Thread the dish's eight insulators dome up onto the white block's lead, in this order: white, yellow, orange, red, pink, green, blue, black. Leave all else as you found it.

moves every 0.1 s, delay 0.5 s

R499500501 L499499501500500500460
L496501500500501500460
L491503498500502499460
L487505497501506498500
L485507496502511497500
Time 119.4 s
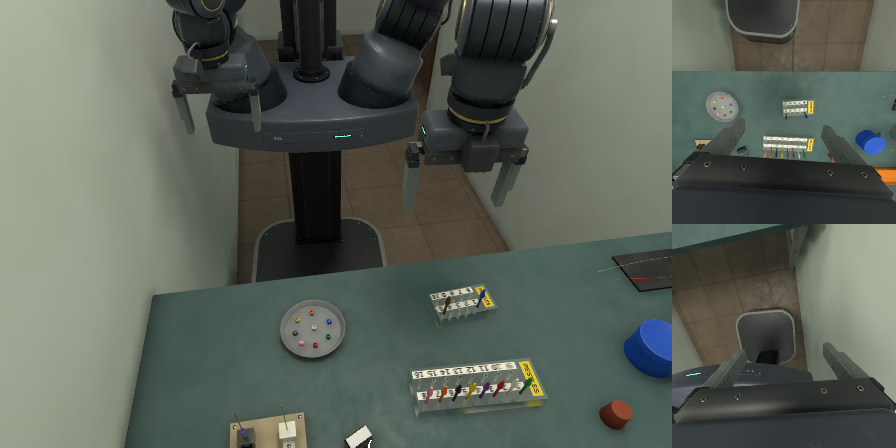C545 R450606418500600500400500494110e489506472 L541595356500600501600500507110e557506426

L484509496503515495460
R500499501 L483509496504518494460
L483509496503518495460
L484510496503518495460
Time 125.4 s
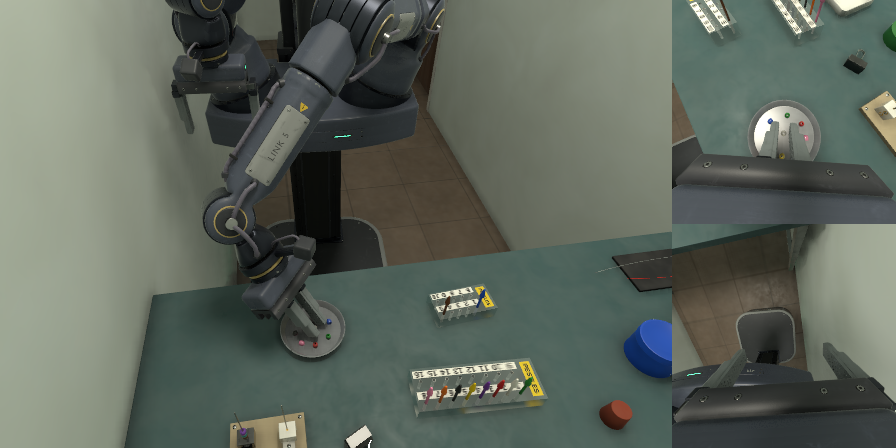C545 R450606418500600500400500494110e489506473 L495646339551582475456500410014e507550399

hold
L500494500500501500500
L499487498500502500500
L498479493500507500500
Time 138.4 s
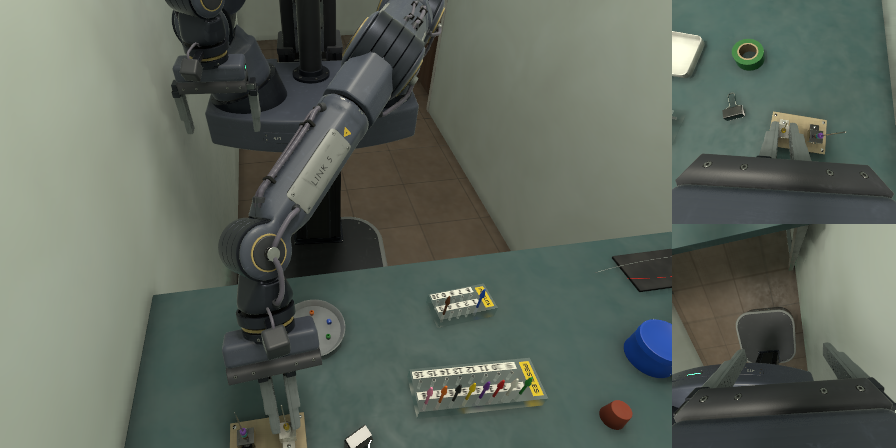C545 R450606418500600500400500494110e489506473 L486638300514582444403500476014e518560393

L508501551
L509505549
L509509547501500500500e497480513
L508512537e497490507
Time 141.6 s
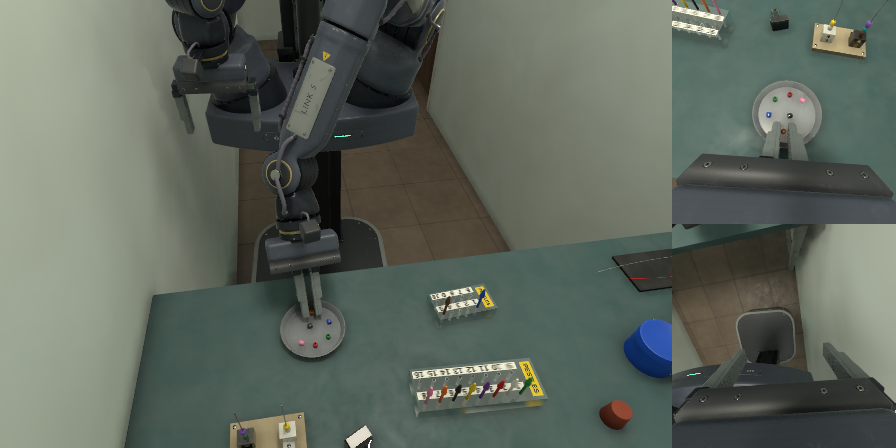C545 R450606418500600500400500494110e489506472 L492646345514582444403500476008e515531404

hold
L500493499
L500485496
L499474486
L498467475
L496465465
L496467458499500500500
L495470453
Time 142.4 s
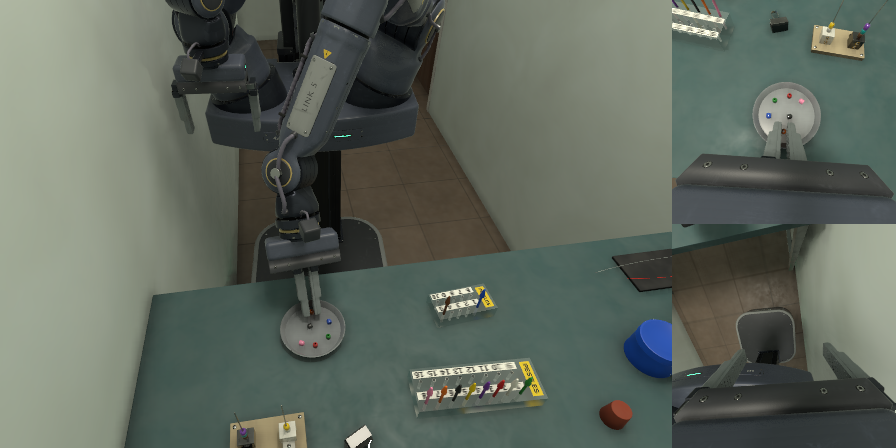C545 R450606418500600500400500494110e489506472 L492644344514582444403500476007e516530405

L495473451
L495477450
L495479450
L496484456
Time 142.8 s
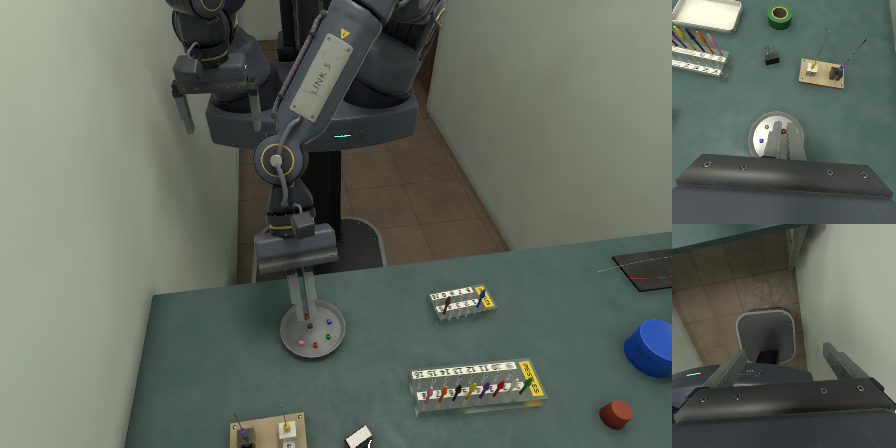C545 R450606418500600500400500494110e489506472 L491631333514582445403500476007e521527405

L497490464
L498495476
L499498486
hold
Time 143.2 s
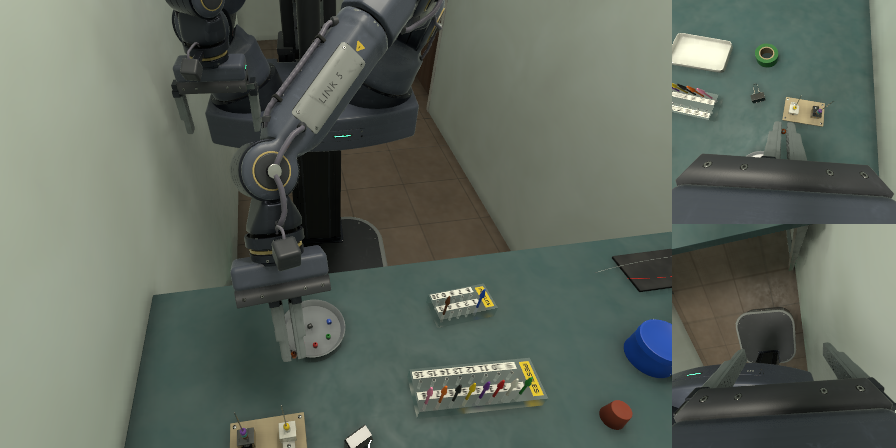C545 R450605418500600500400500494110e489506473 L489621312514583445403500476007e524535400

hold
hold
L500499501499500500500
hold
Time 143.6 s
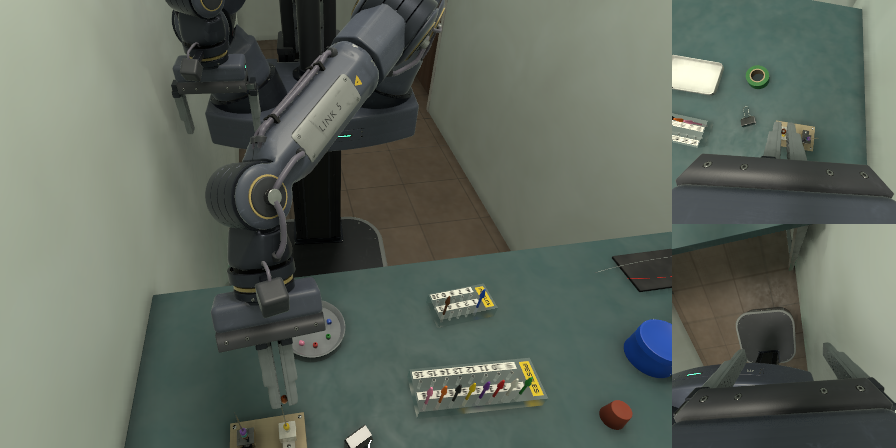C545 R450606418500600500400500494110e489506473 L487618298513583445403500476007e520548395

hold
hold
L498504504
L497508506
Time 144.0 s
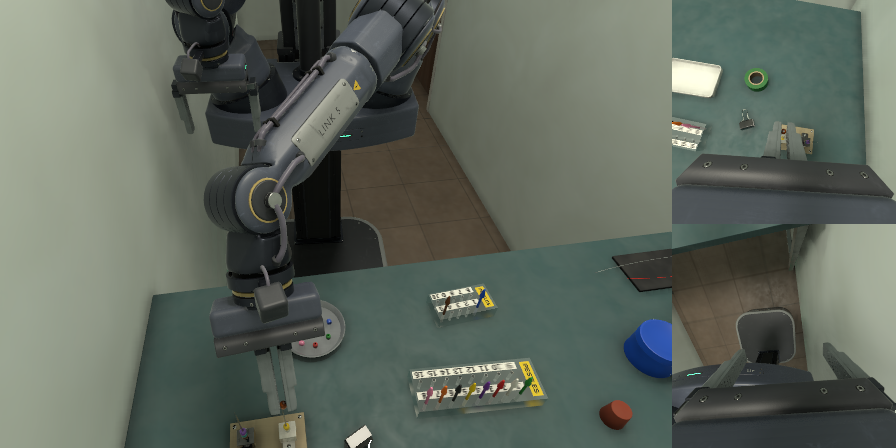C545 R450606418500600500400500494110e489506473 L487618297513582445403500476007e519550395

L498508505
L499506503
L500506502
L500508501
L500515501
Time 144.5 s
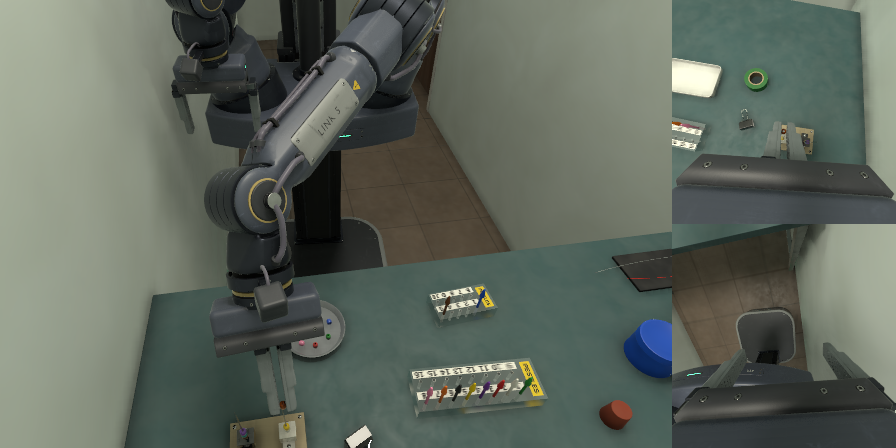C545 R450606418500600500400500494110e489506473 L487618298513582444403500476007e519550395

L500522501
L500526501
L500525501
L500520501
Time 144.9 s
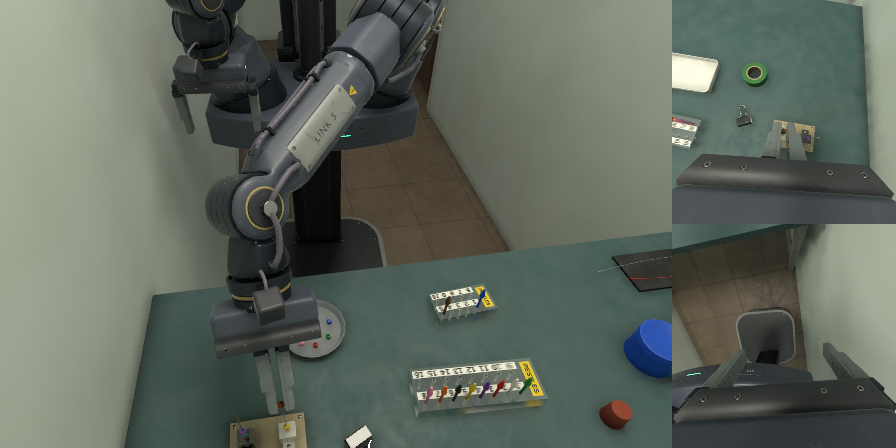C545 R450606418500600500400500494110e489506473 L486622299513582444403500476007e519550395

L501513501
L501505501
hold
hold
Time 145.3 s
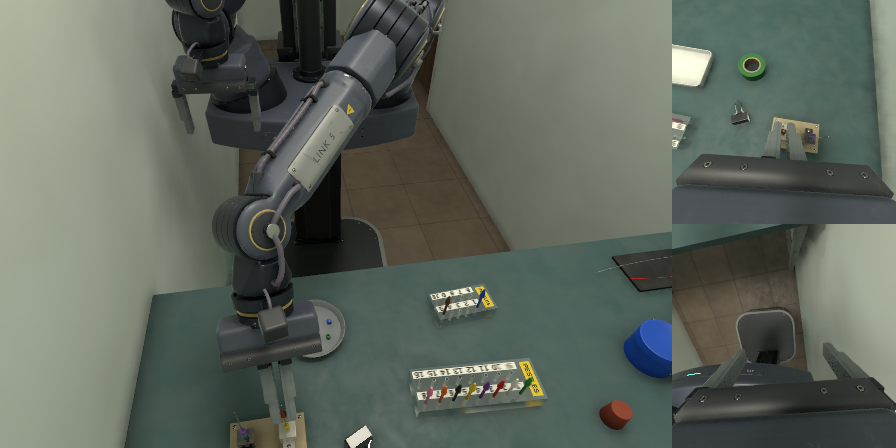C545 R450606418500600500400500494110e489506473 L486630299513582444403500476007e518555394

hold
L500499501500500500507
hold
hold
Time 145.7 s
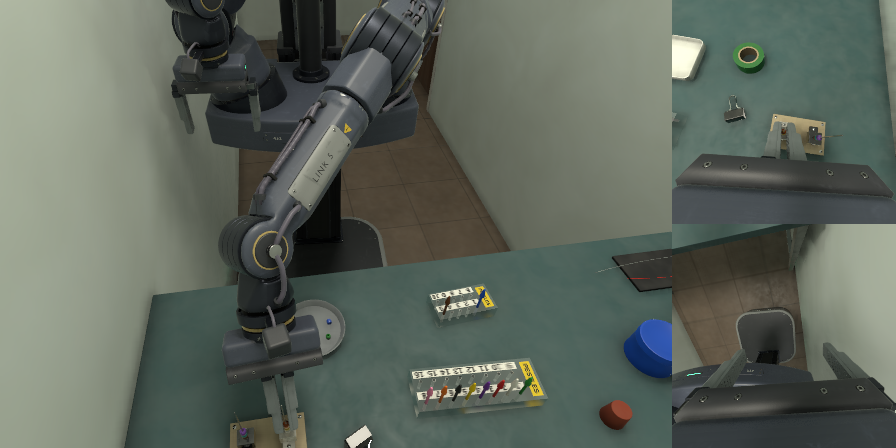C545 R450606418500600500400500494110e489506473 L486637299513582444403500476007e517559393

hold
hold
hold
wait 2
L499496507500499500500
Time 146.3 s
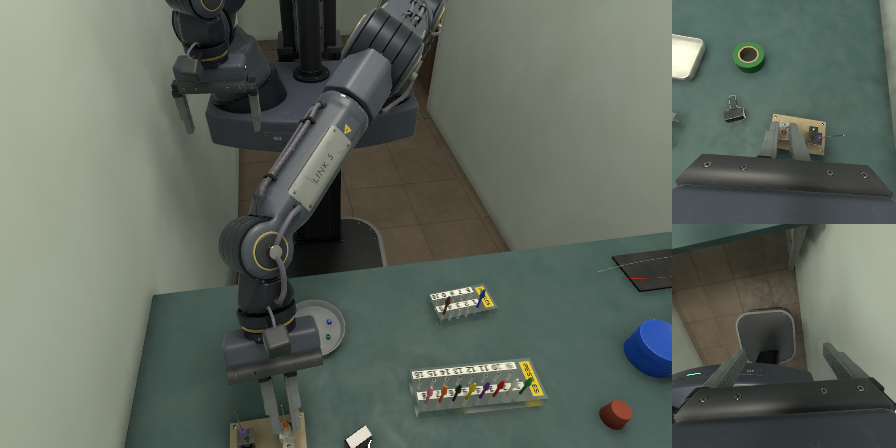C545 R450606418500600500400500494110e489506473 L486637299513582444403500476014e517559393

L498493516500498500500
L499491530500494500500e503470506
L504492543500488500500
L512498550500484500500
L518506551501483500500
L518512544501485500500
L516515535501487500500
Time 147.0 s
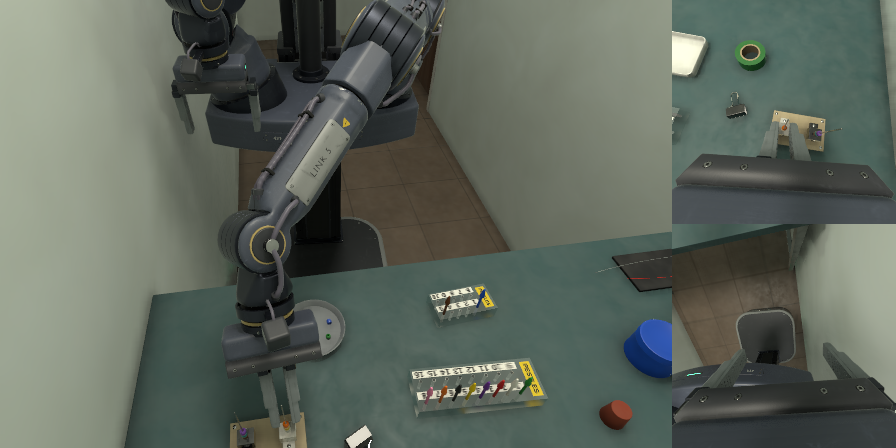C545 R450606418500600500400500494110e489506473 L486636301514582445403500475014e517555394

L510514521501492500500
L505510511501496499500
L502505505
L500501502500499500500
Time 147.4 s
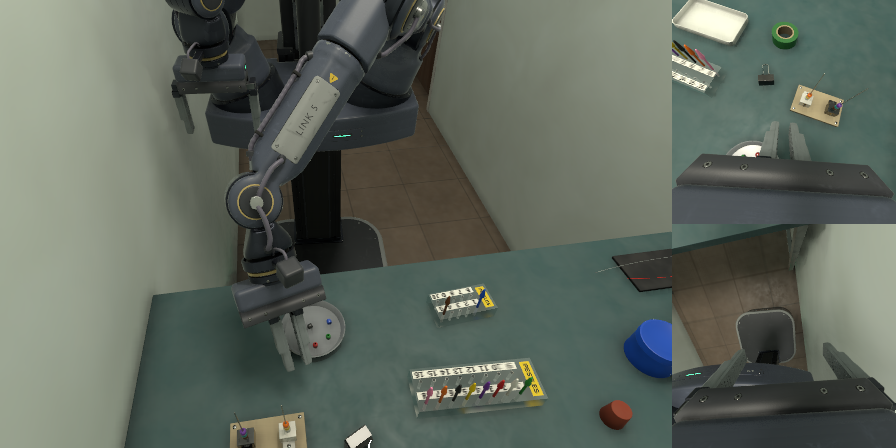C545 R450606418500600500400500494110e489505472 L490635321525582448410500456014e517540399

hold
hold
hold
L501504501
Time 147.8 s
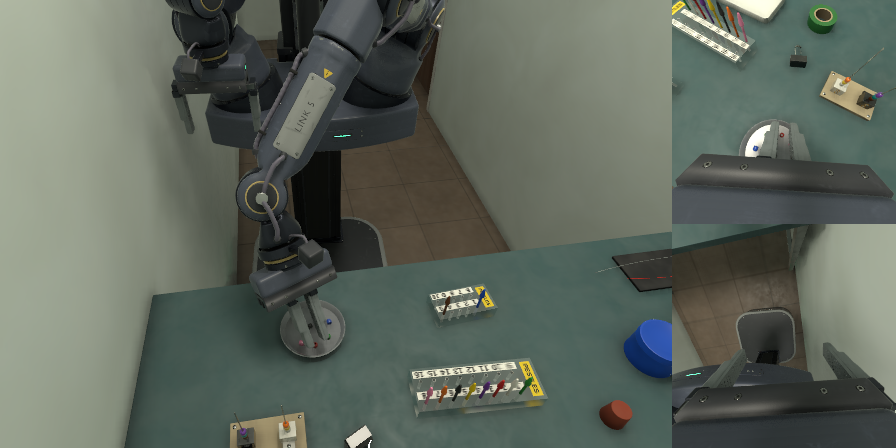C545 R450606418500600500400500494110e489505472 L495641330532582452416500445014e514538401

L501508501
L501509501
L500508501
L500506501
L500504501
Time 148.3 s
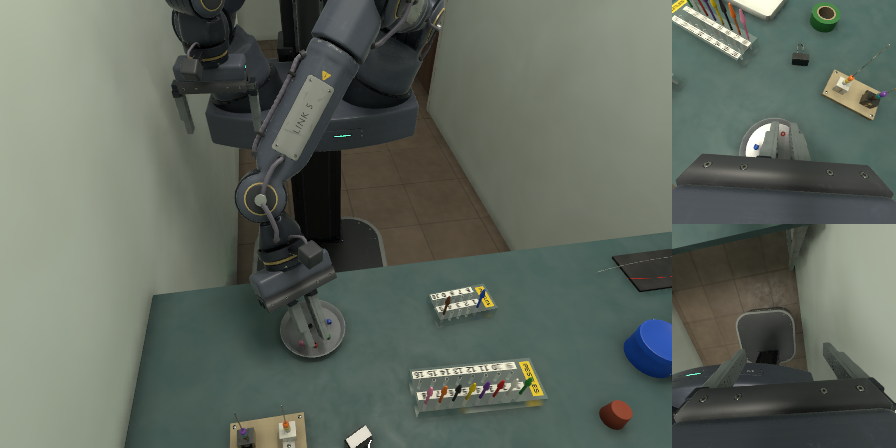C545 R450606418500600500400500494110e489505472 L495641331532582453417500444014e514538401

hold
L500500501
L500499501500500500493
hold
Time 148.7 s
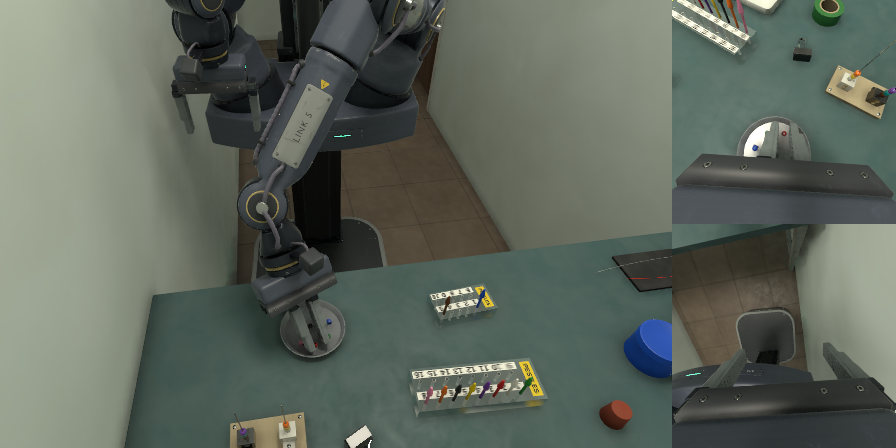C545 R450606418500600500400500494110e489505472 L495645331532582452417500444014e513541400

hold
hold
L500499501500500500497
hold
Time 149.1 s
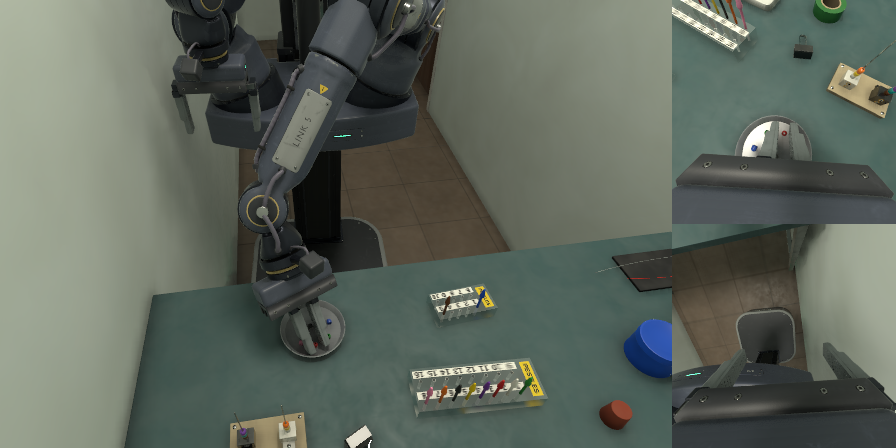C545 R450606418500600500400500494110e489505472 L495646331532582452417500444014e513542400

hold
L500493500
L499484497499502500500
L497472489499506500500
L495464480500509500500
L494460470500511500500
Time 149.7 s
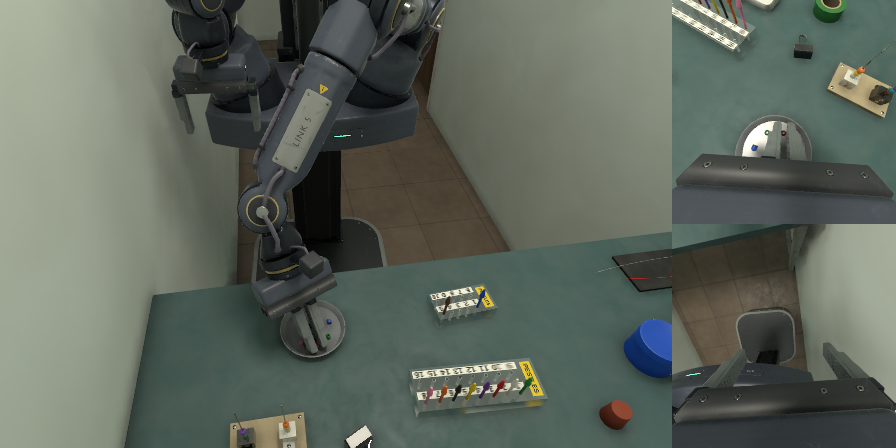C545 R450606418500600500400500494110e489505472 L495646331532582453417500444007e513542400

L492461462500512500500
L491465457500513500500
L490469455499513500500
L490477459499511500500
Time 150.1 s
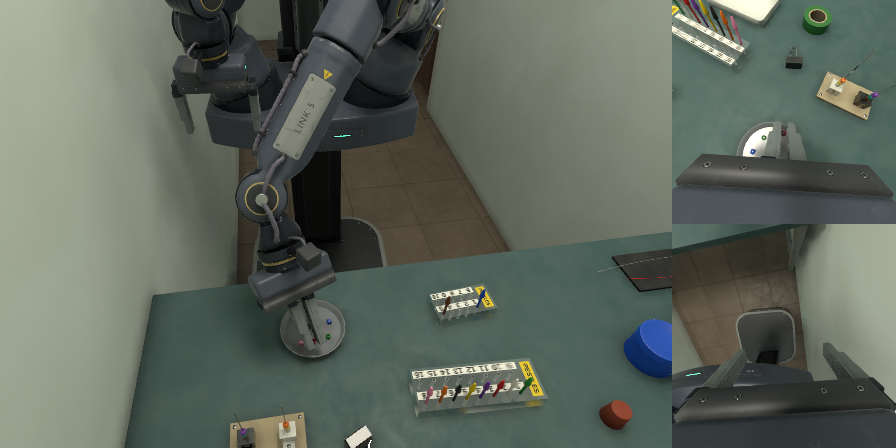C545 R450606418500600500400500494110e489505472 L494638327529582450414500449007e515538401

L492485467499509500500
L495492477499506500500
L498497487
L499499495
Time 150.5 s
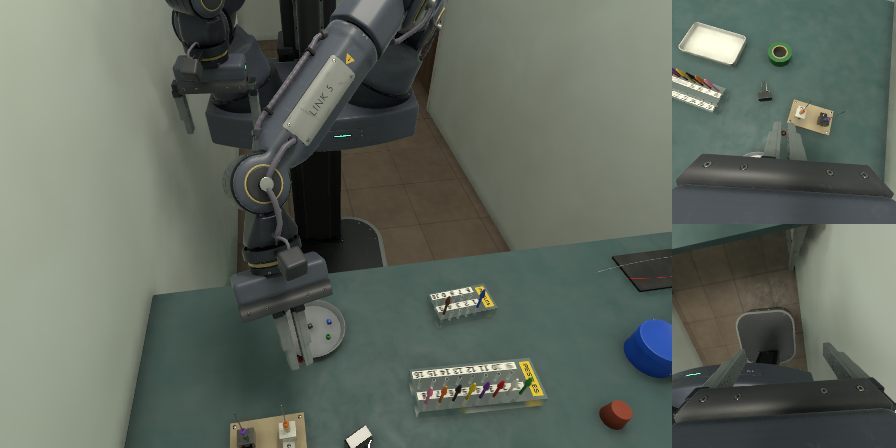C545 R450606418500600500400500494110e489505472 L490623311520582447406500465007e521538399

hold
hold
L500499501
hold
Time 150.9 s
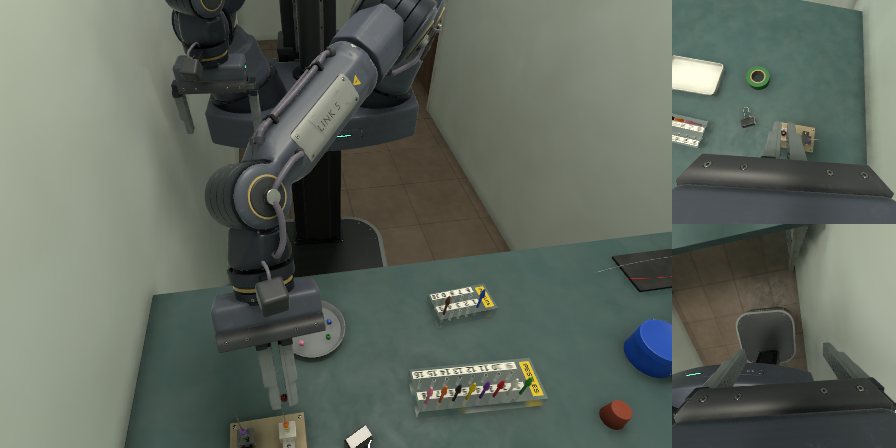C545 R450606418500600500400500494110e489505473 L487617298514582445403500476007e520548395

hold
L499504503
L498508505
L498508504
L499505502
L500505502
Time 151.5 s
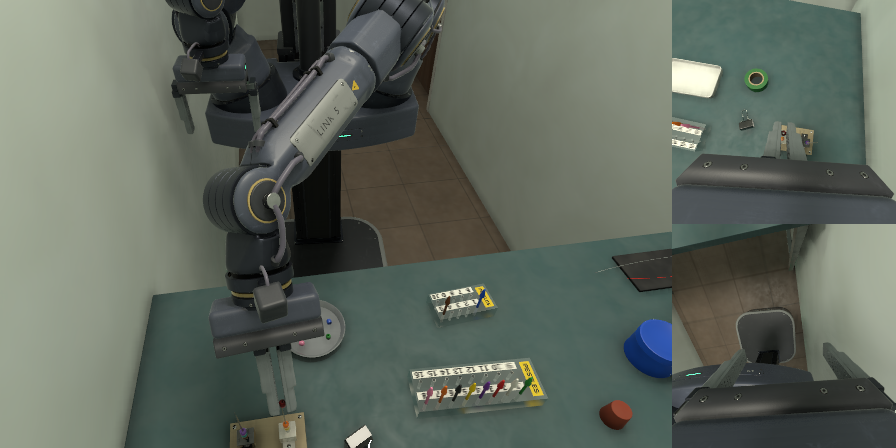C545 R450606418500600500400500494110e489505473 L487618297514582444403500476007e519550395

L500507502
L500513501
L500519501
L500523501
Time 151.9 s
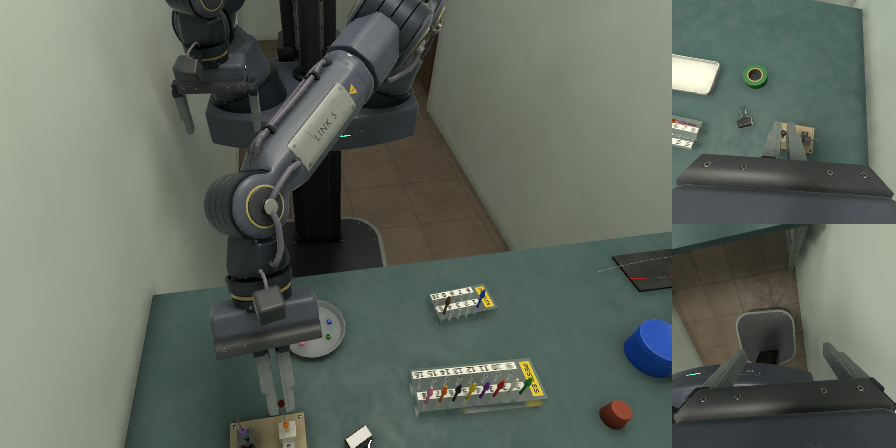C545 R450606418500600500400500494110e489505472 L486621298514582444403500476007e519550395

L500523501
L500518501
L500512501
L500504501
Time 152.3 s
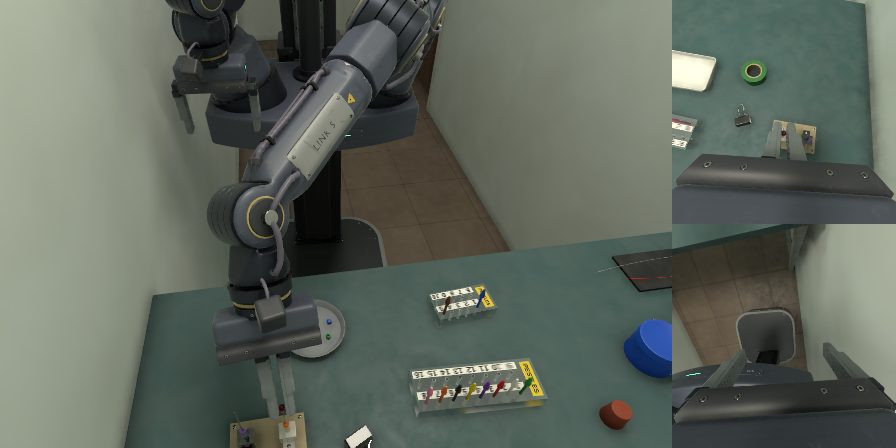C545 R450606418500600500400500494110e489505472 L486625298514582444403500476007e518552394

hold
hold
L500499501500501500507
hold
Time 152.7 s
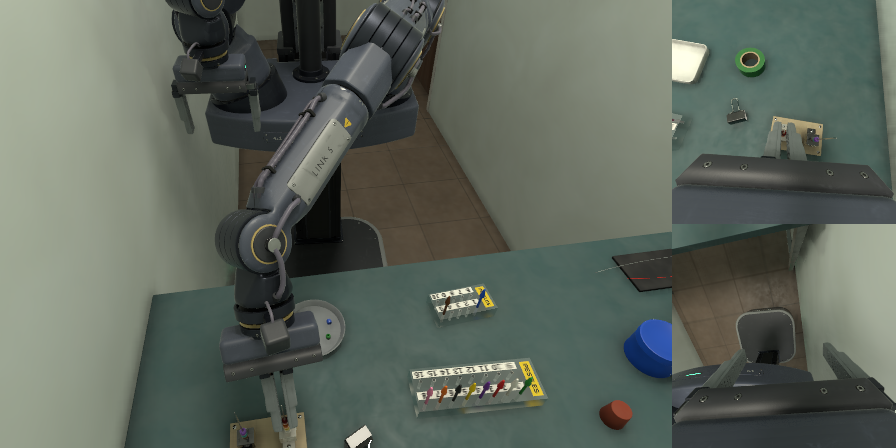C545 R450606418500600500400500494110e489505473 L486634298514582444403500476007e517558394

L501500501500500500500
hold
hold
hold
hold
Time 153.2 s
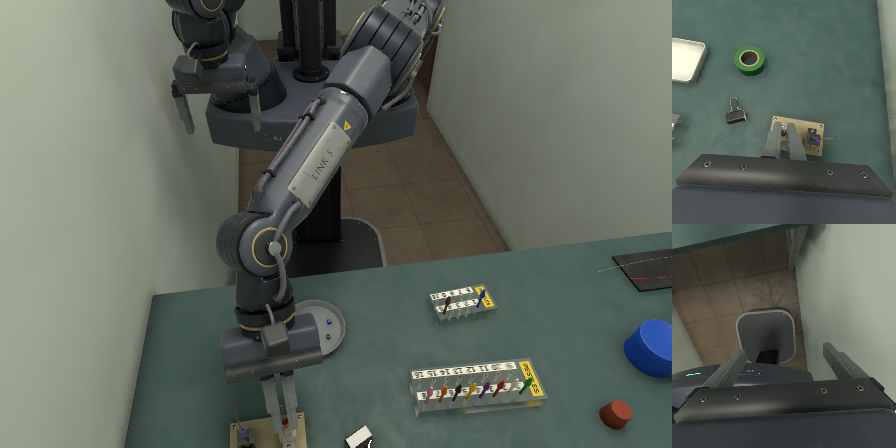C545 R450606418500600500400500494110e489505473 L486635298514582444403500476007e517559393

hold
L499497507
L498495512502498501500
L498494515505495504500
L498497516508492507500
L499498516509490509500
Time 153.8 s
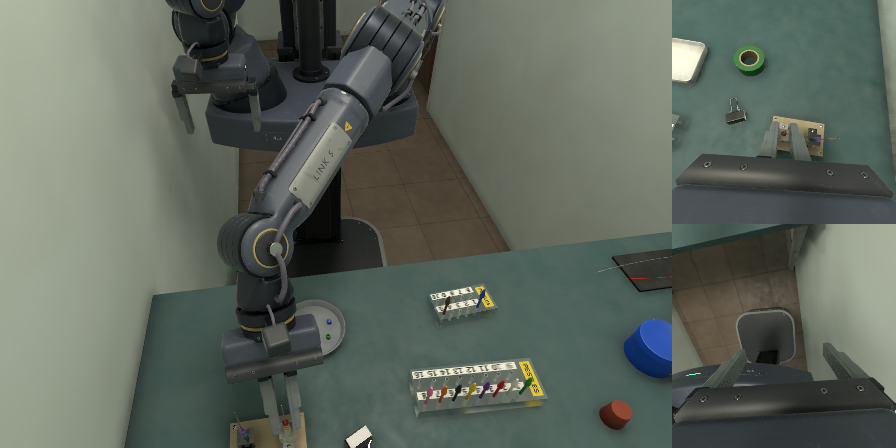C545 R450606418500600500400500494110e489505472 L486635298514582444403500476014e517559393

L500498516510489510500
L500499516511489510500
L500500516511489510500
L500500516511489510500e512506497
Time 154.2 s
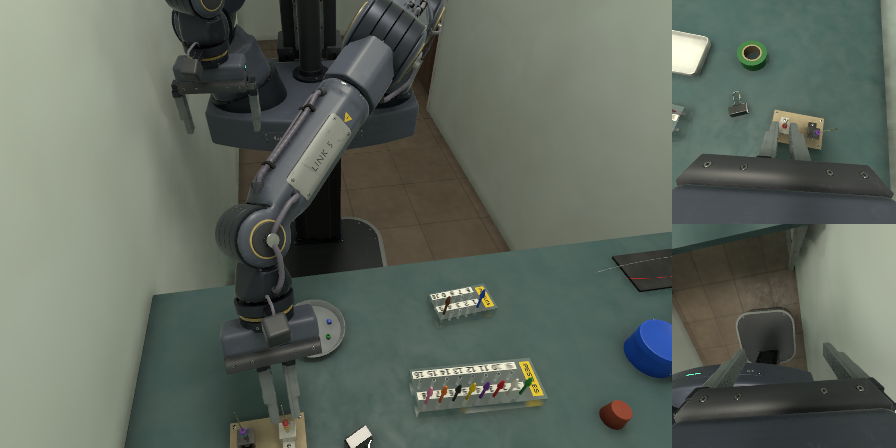C545 R450606418500600500400500494110e489505472 L486634302513584447404499473014e518555394

L501500517511489510500
L501501517512489510500
L501500516511489510500
L501501515511489510500
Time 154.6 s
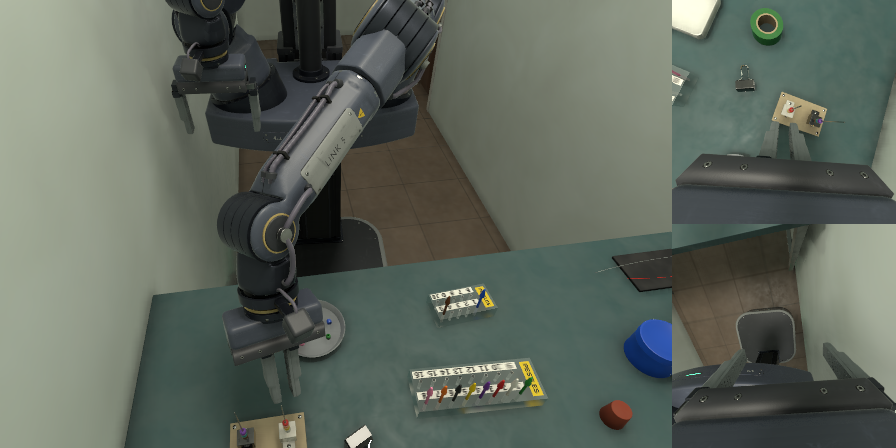C545 R450606418500600500400500494110e489505472 L485634308508592462410491458014e521554393

L501501515511489510500
L501502515511490510500
L501502516511489510500
L501502515511489510500
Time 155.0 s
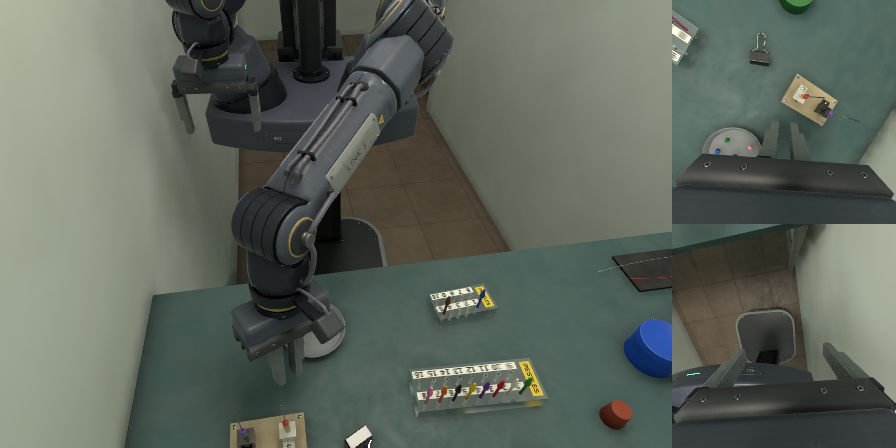C545 R450605418500600500400500494110e489506473 L485634315499598479420486442014e526556392

L501503515511489510500
L501504515510489510500
L501504515511489510500
L501505514511489510500
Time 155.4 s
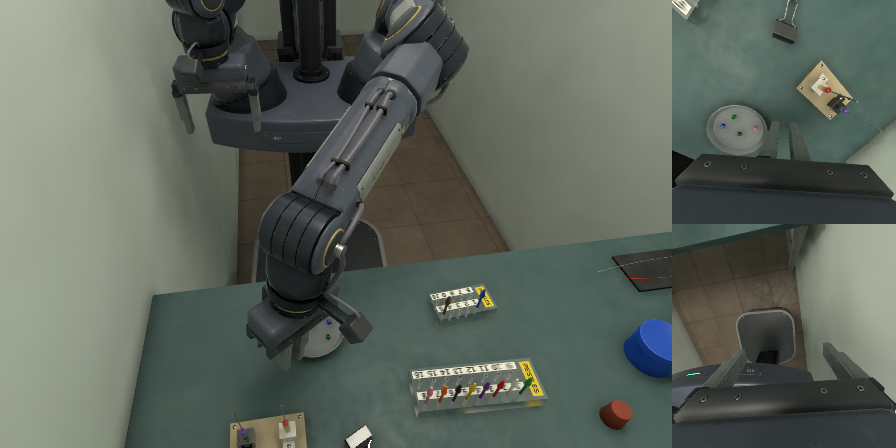C545 R450606418500600500400500494110e489506473 L486635321486599494433486427014e532557391

L501506512510490510500
L501506510509491508500
L501505508507493507500
L500505506505496505500
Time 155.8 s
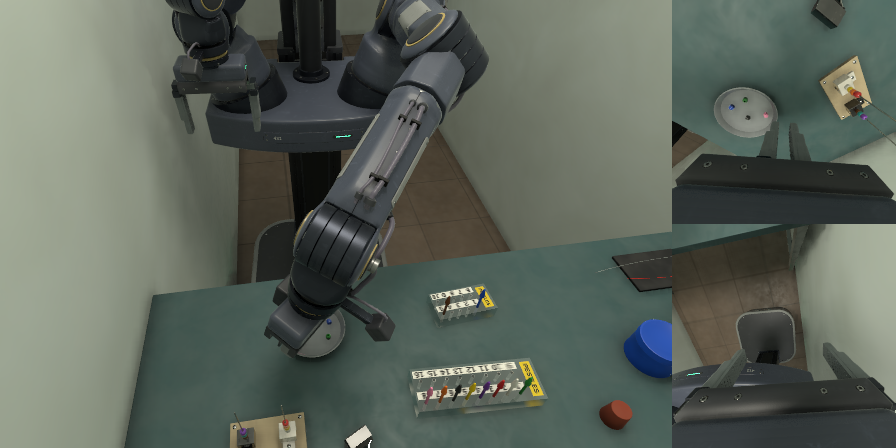C545 R450606418500600500400500494110e489506473 L486637327472596506448490415014e539559390

L501504504503498502500
L499503503
hold
hold
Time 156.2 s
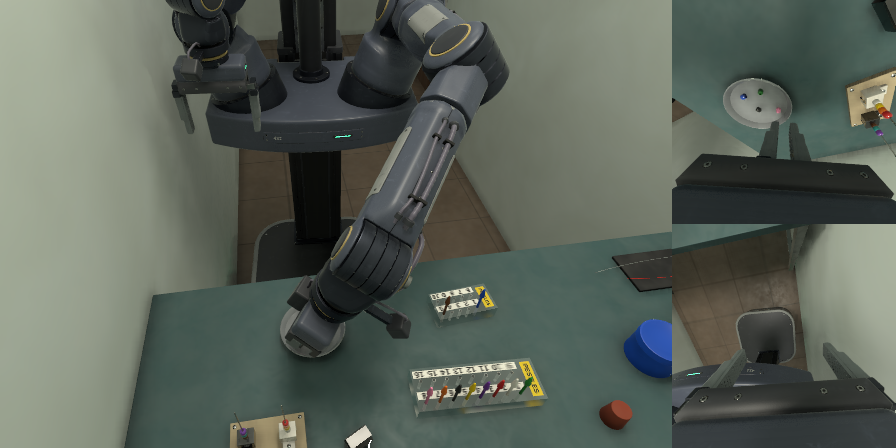C545 R450605418500600500400500494110e489506473 L487639332458589515462497407014e546563390

hold
hold
L500501502
L500504502
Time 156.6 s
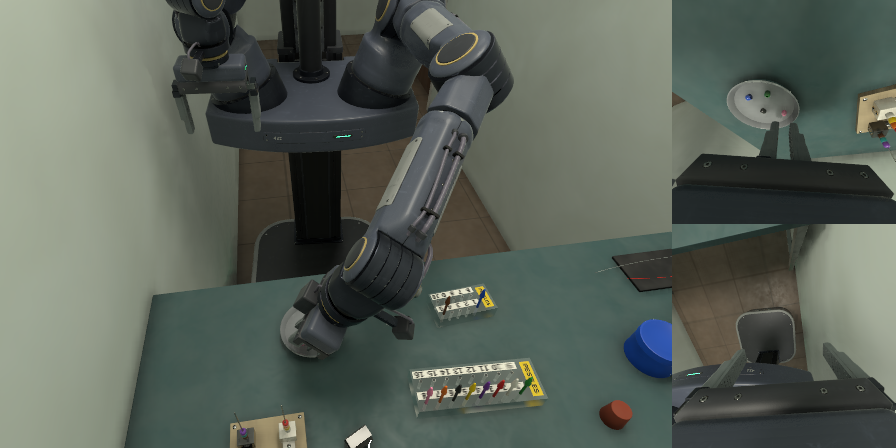C545 R450605418500600500400500494110e489506473 L487641334453587517466501406014e548565390

L500506502
L500505502
L500504502
L500504502
L500504502
L500503502
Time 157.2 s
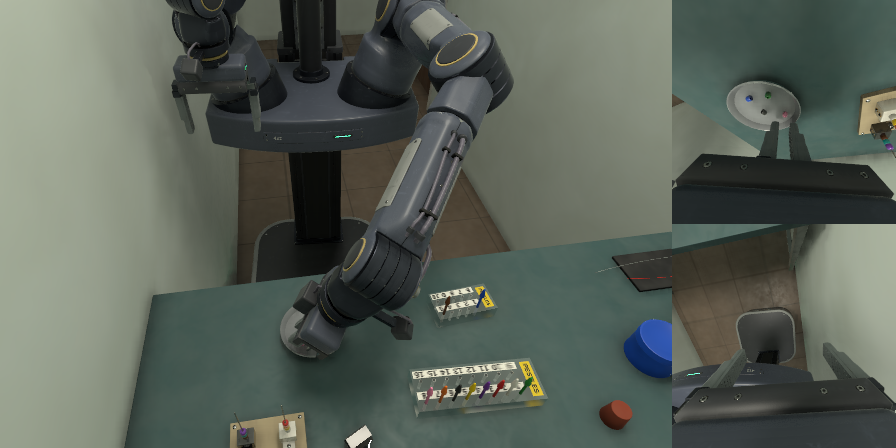C545 R450605418500600500400500494110e489506473 L487642334453587517466501406014e548566390

L500502502
L501502503
hold
hold
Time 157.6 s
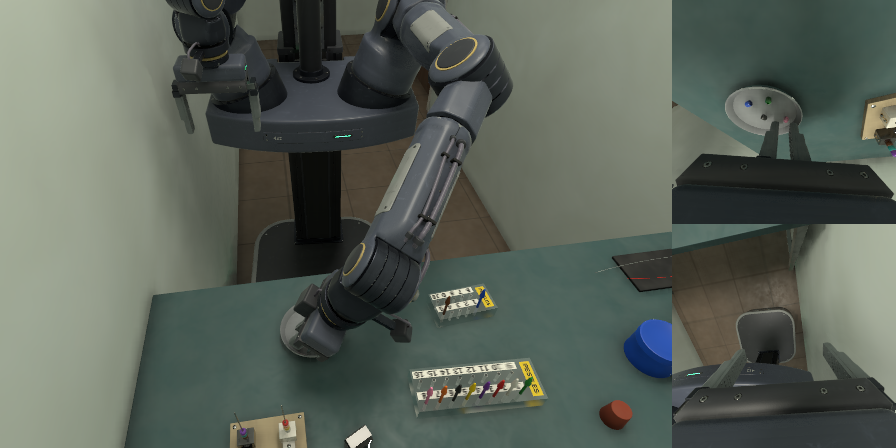C545 R450605418500600500400500494110e489506473 L487645334453587517466500406014e548567390

hold
L499499501499500500493
hold
hold
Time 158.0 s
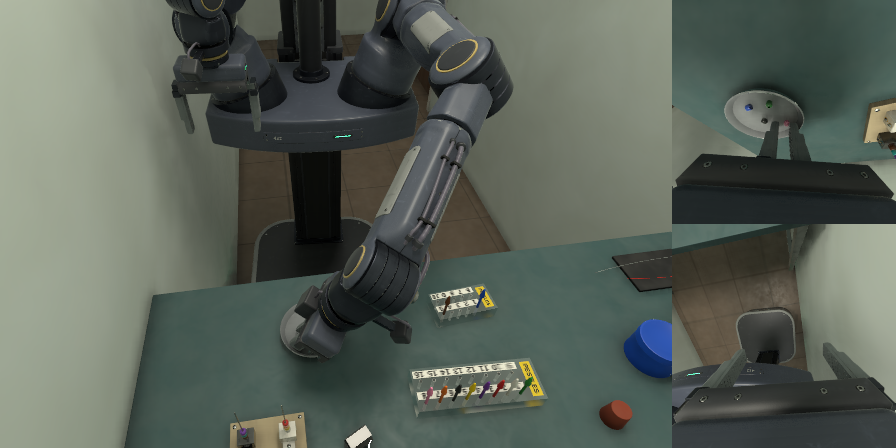C545 R450605418500600500400500494110e489506473 L487646335453587517466500406014e549567390

hold
L500499501500500500497
hold
hold
